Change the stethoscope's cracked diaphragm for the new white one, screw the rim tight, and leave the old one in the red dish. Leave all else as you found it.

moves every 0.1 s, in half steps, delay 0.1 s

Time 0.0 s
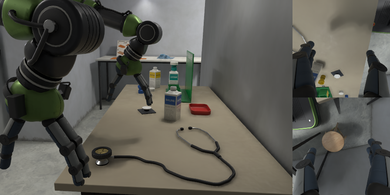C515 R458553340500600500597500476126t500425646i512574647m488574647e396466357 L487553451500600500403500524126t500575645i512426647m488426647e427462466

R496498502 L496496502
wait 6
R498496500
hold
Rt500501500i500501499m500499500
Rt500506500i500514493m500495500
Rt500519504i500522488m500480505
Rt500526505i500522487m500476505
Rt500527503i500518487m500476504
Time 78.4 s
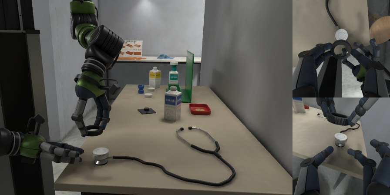C515 R455577398596525512519472406061t500472645i512576640m488523647e373490417 L465560404500600500452500412046t500532645i512469647m488469646e440491498

R500500502i500503499
Ri500503499
hold
Ri500502500
Ri500502500
Ri500502500
Ri500503499
Ri500503499
Ri500503499
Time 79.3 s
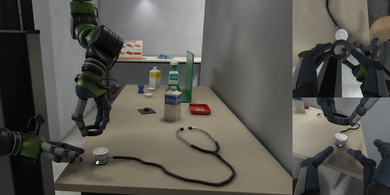C515 R455577398596525512519472406065t500472645i512584638m488523647e373490417 L465560404500600500452500412046t500532645i512469647m488469646e440491498

R506502503i500507497
R523510507i500507497
R539516508i500507497
R547518509i500506497
R547514509i500506497
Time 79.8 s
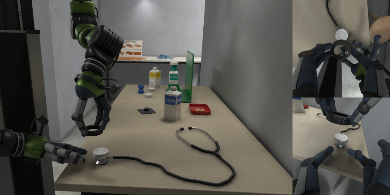C515 R459579399596525512519472406069t500472645i512592635m488523647e375491412 L465560404500600500452500412046t500532645i512469647m488469646e440491498

R547508507i500506497
R543504509i500505497
R539502508i500506496
R531502508i500505496
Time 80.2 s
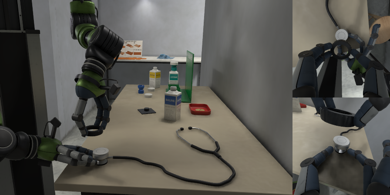C515 R467580400596525512519472406072t500472645i512599631m488523647e378491408 L465560404500600500452500412046t500532645i512469647m488469646e440491498

R520500504
hold
hold
Rm500501500
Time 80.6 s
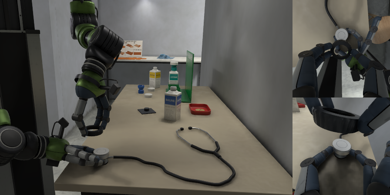C515 R470581400596525512519472406074t500472645i512604628m488523647e380491407 L465560404500600500452500412046t500532645i512469647m488469646e440491498

hold
hold
hold
Rt500509500
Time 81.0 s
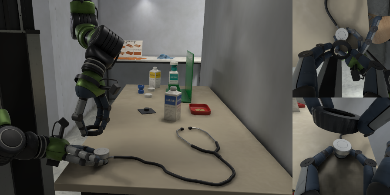C515 R470581400596525512519472406075t500472645i512604628m488524647e380491407 L465560404500600500452500412046t500532645i512469647m488469646e440491498

Rm500484498
Rm500479492
Rt500504500m500479492
Rt500506500m500480490
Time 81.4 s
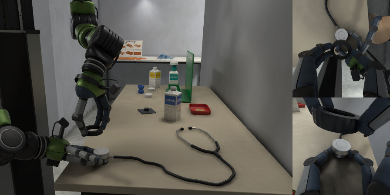C515 R470581400596525512519472406064t500477646i512604628m488512644e380491407 L465560404500600500452500412046t500532645i512469647m488469646e440491498

Rt500510499m500480490
Rt500515497m500481489
Rt500519495m500481489
Rt500523492
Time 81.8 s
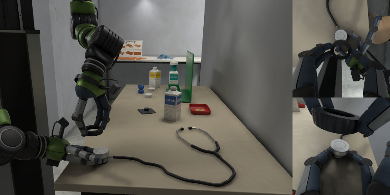C515 R470580400596525512519472406063t500477647i512604628m488510643e380491407 L465560404500600500452500412046t500532645i512469647m488469646e440491498

Rt500525489
hold
hold
hold
